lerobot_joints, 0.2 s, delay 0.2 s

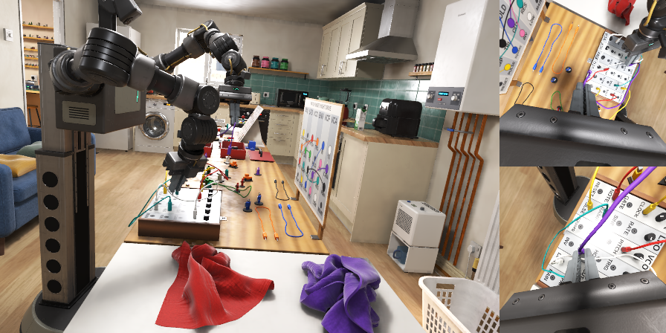R joints 105 50 -120 102 -70 34 1, 429 -327 904, -37 30 -88, 64 77 0, 9. L joints 125 -7 -118 79 -36 29 -57, 562 -133 1090, 14 -40 -90, -94 -34 0, 2. Torso joints 703. Base. Camera 711 -1260 1215, -7 97 -23, 99 10 10
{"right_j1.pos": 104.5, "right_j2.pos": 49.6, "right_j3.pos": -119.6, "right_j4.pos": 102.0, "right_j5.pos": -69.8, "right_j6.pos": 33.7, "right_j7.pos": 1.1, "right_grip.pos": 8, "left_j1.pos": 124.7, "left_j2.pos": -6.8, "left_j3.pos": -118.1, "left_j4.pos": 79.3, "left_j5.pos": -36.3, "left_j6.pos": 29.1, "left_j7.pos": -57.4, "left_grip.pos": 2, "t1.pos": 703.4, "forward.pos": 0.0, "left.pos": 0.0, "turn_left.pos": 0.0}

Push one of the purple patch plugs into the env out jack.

{"right_j1.pos": 102.4, "right_j2.pos": 49.4, "right_j3.pos": -119.7, "right_j4.pos": 101.3, "right_j5.pos": -68.4, "right_j6.pos": 32.1, "right_j7.pos": 0.8, "right_grip.pos": 0, "left_j1.pos": 123.3, "left_j2.pos": -6.9, "left_j3.pos": -118.5, "left_j4.pos": 79.9, "left_j5.pos": -35.9, "left_j6.pos": 27.2, "left_j7.pos": -57.5, "left_grip.pos": 0, "t1.pos": 703.5, "forward.pos": 0.0, "left.pos": 0.0, "turn_left.pos": 0.0}
